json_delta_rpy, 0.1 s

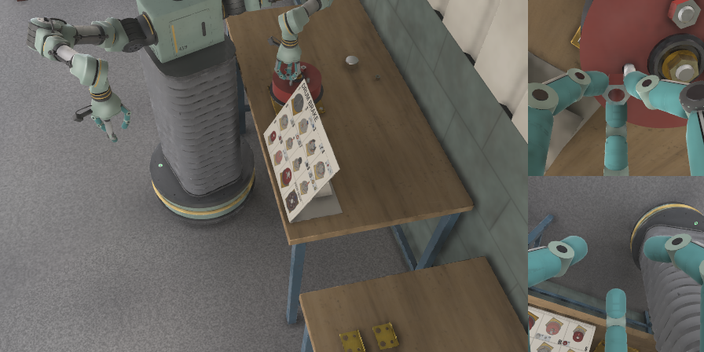R 443 -428 324, 1 1 -100, -93 36 0, 50, tips 0 -33 147, 28 16 147, -28 17 146. L 370 267 179, 0 0 -100, -74 67 -1, 13, tips 0 15 146, 13 -7 146, -12 -6 146. Base. Camera 1621 -578 1518, -52 31 -80, 51 86 0

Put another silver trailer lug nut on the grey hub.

{"right": {"position": {"x": 0.5, "y": -0.1, "z": -0.3}}, "left": {"position": {"x": -0.2, "y": 3.0, "z": -2.0}, "rotation": {"roll": -0.1, "pitch": 0.0, "yaw": 1.7}, "grip": 0.00}}
